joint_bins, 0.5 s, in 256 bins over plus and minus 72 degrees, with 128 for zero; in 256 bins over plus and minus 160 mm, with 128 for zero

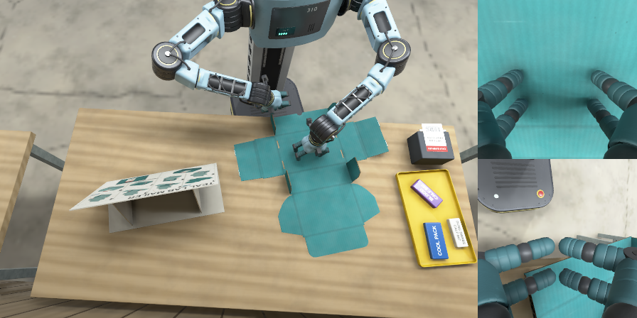R joints 98 58 -115 131 107 -52 -26, 296 -83 828, -23 47 -85, 11 88 46, 3, tips 19 -10 109, 19 9 109, -19 9 109, -19 -9 109. L joints 92 6 -109 70 98 -74 -28, 508 -8 795, 0 0 -100, 0 100 0, 69, tips 18 42 129, 19 -43 129, -19 -42 129, -19 43 129. Torso joints 607. Base. Camera 839 -349 1857, -32 6 -95, 19 98 0

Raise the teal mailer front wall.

131 124 135 119 136 121 124 7 128 128 128 128 128 128 128 128 128 128 128 128 128 128 128 128 128 128 128 164 128 128 128 128 128 128 128 128 128 128 128 128 128 128 128 128
